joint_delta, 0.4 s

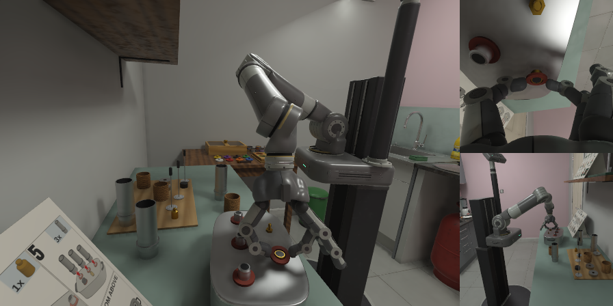R joints -6 58 71 106 -78 59 -95, 341 515 114, -5 26 -96, -100 0 5, 33, tips 0 -29 158, 30 107 170, 0 27 161, -30 107 170. Torso joints 743. Base. Camera 446 896 419, 2 -97 -24, -100 -3 4

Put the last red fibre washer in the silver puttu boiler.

R496507489502493489508485t500502499i500500500m500496498r500498501
